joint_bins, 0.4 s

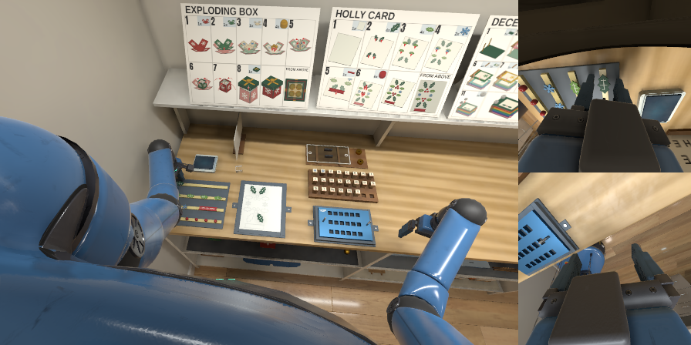R joints 19 18 79 0 -97 -19, 521 -367 117, 0 0 -100, 0 -100 0, 94. L joints 43 25 52 0 -76 49, 434 544 21, 0 0 -100, 100 4 0, 38. Torso joints 814. Base. Head 23 58. Camera 94 27 919, 49 21 -85, 39 -92 0

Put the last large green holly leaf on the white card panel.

128 128 128 128 128 128 255 128 128 128 128 128 128 2 128 128 128 128 128 128
